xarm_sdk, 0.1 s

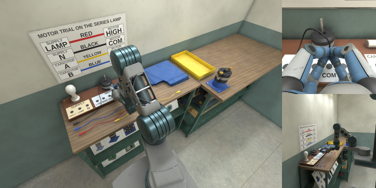R 672 7 93, 96 10 -28, -12 -72 -68, 1, tips 0 -8 156, 8 0 156, 0 13 158, -13 0 158. Base. Camera 11 128 748, 60 -29 -74, -44 -90 0
arm.set_servo_cartesian([671.7, 7.2, 93.2, -112.0, -42.7, -68.7])
arm.set_gripper_position(8)
arm.move_thumb(0.0, -7.7, 156.1)
arm.move_index(7.9, 0.0, 155.7)
arm.move_middle(0.0, 12.7, 158.0)
arm.move_ring(-12.5, 0.0, 157.7)
base.move(0.0, 0.0, 0.0)

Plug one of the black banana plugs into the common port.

arm.set_servo_cartesian([672.1, 6.8, 92.9, -112.1, -42.8, -68.8])
arm.set_gripper_position(0)
arm.move_thumb(0.0, 2.3, 150.1)
arm.move_index(-6.2, 0.0, 146.7)
arm.move_middle(0.0, -6.3, 146.0)
arm.move_ring(6.5, 0.0, 146.7)
